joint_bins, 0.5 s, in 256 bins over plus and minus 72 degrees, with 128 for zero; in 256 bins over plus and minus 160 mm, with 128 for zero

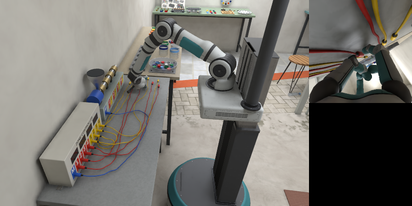R joints 22 60 92 99 -44 -39, 558 -392 16, -4 -73 -68, -4 -68 73, 38, tips 0 28 100, 19 -6 146, 16 22 107, -17 21 107, -19 -6 146. Torso joints 736. Base. Camera 289 1096 872, 9 -82 -56, -99 -11 0

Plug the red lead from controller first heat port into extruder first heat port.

128 128 128 128 128 128 62 128 128 128 120 132 125 128 128 128 128 128 128 134 130 125 128 128 128 128
